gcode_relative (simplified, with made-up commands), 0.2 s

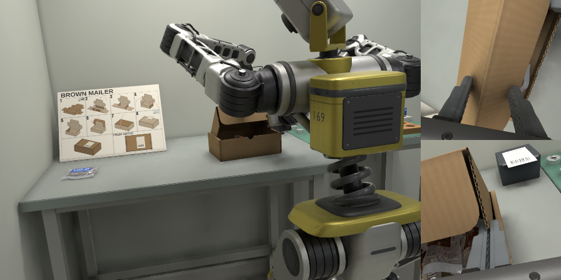R 502 -56 106, 93 0 -38, -1 -100 -2, 2. L 519 67 172, 35 0 -94, -94 -1 -35, 48. Base. Camera -759 492 386, 95 -23 -23, -25 -97 -7

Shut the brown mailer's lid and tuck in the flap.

T1 G91 G1 X0.0 Y0.0 Z0.0 A0.0 B0.0 C0.0 S0.0
T2 G91 G1 X0.0 Y0.0 Z0.0 A0.0 B0.0 C0.0 S47.3
